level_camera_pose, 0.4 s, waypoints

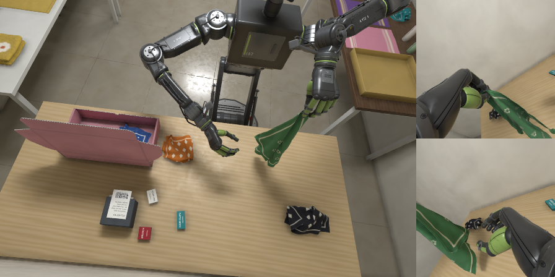R 198 855 377, 94 33 -9, -9 -1 -100, 32, tips 15 23 124, 21 70 126, 4 70 125, -12 71 122, -27 73 109. L 367 582 378, -2 94 -34, 8 34 94, 0, tips 15 -48 122, 22 -55 127, 4 -49 124, -13 -47 121, -28 -49 110. Base. Camera 1082, 9 90 42, 100 -10 0
R550714344594533491491499400032t500500500i500500500m500500500r500500500l500500500 L592645345498594466508534594000t500500500i500500500m500500500r500500500l500500500 B500500500

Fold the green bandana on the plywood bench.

Rt500499500i500501500m500501500 Lt504480490i497519492m501506497
